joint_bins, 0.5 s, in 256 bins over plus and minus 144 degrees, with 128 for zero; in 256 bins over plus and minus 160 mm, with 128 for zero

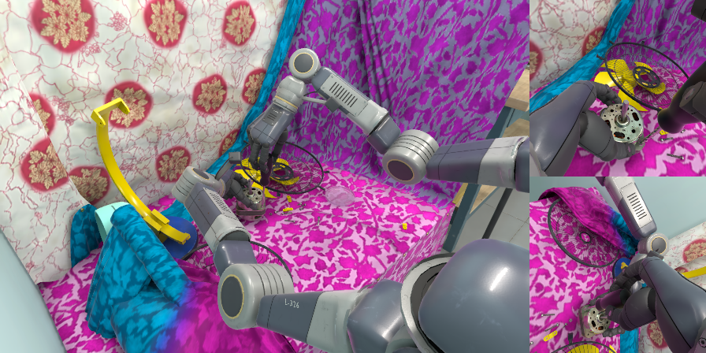R joints 0 72 -18 47 56 -100 -74, 611 -28 191, 14 3 -99, -14 99 1, 20, tips 15 28 124, 23 62 125, 6 64 125, -10 43 56, -22 41 51. L joints 3 63 -33 28 77 -60 -14, 675 -16 61, -28 -59 -76, -91 42 0, 68, tips 15 -6 125, 24 -88 126, 6 -89 126, -11 -43 56, -22 -42 51. Torso joints 479. Camera 73 441 675, 61 -52 -59, -66 -75 -2

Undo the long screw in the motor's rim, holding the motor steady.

128 128 128 128 128 128 128 72 129 119 130 128 132 128 128 136 130 128 128 128 128 128 128 128 128 128 128 128 128 128 142 128 128 128 128 128 128 128 128 128 128 128 128 128 128 128 128
